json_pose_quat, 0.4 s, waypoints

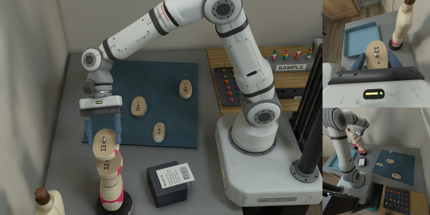R 537 161 339, -7 71 -70, 99 -3 -12, 67. Base. Camera 404 871 1153, -2 -72 -70, -100 4 0
{"arm": {"position": [0.537, 0.161, 0.339], "rotation": [0.307, -0.677, -0.627, -0.234], "gripper": 0.067}, "base": [0.000, 0.000, 0.000]}

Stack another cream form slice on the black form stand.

{"arm": {"position": [0.536, 0.161, 0.289], "rotation": [0.307, -0.677, -0.626, -0.235], "gripper": 0.063}}
